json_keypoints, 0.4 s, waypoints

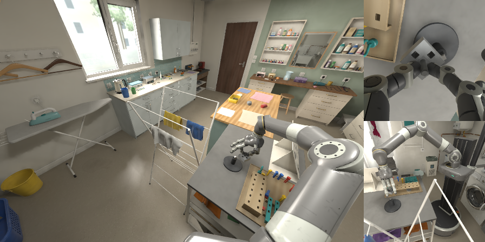R 662 -205 1042, 2 8 -100, 27 96 8, 6, tips 0 -17 175, 30 95 176, 0 13 178, -30 100 175. Base. Camera 27 170 1738, 80 12 -58, 14 -99 0
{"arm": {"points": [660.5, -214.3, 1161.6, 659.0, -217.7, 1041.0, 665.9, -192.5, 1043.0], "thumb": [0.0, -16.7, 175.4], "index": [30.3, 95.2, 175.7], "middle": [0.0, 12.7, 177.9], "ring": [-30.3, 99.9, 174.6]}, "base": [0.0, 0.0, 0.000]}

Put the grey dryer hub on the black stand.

{"arm": {"points": [687.7, -168.7, 1151.6, 687.5, -169.0, 1031.2, 697.2, -151.6, 1032.8], "thumb": [0.0, -6.3, 170.6], "index": [30.3, 94.8, 175.9], "middle": [0.0, -5.1, 170.0], "ring": [-30.3, 99.5, 174.8]}}
